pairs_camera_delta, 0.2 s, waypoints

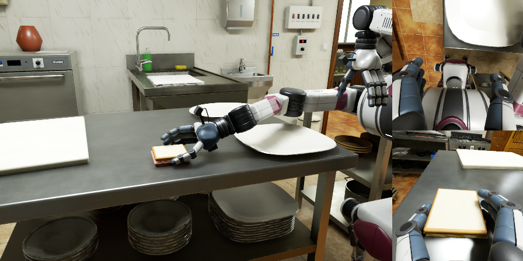R -71 59 884, -91 41 -10, -28 -42 86, 96, tips 0 -60 145, 23 47 147, 0 54 146, -23 51 147. L 510 -107 939, 0 95 30, -30 -28 91, 126, tips 0 76 145, 23 -74 147, 0 -74 147, -23 -74 147. Camera 701, 0 -95 -30

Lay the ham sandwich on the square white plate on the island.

R: position x=+0 y=+1 z=+0 rotation rx=-0.1 ry=+0.0 rz=-0.1 grip=-18 thumb thumb_x=+0 thumb_y=+7 thumb_z=+1 index index_x=+0 index_y=-3 index_z=+0 middle middle_x=+0 middle_y=-8 middle_z=+0 ring ring_x=+0 ring_y=-7 ring_z=+0 | L: position x=+0 y=+0 z=+0
